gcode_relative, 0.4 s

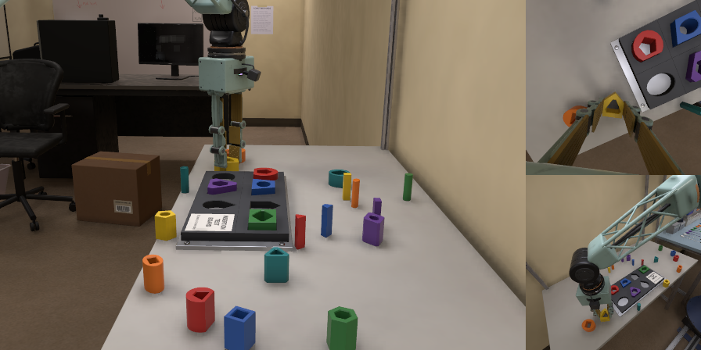R 847 537 43, 0 0 -100, -91 -41 0, 47. Base. Camera 246 -591 378, 51 81 -29, 85 -53 1

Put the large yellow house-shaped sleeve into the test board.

G91 G1 X-7.2 Y-26.2 Z37.9 A0.1 B0.2 C1.8 S36.6
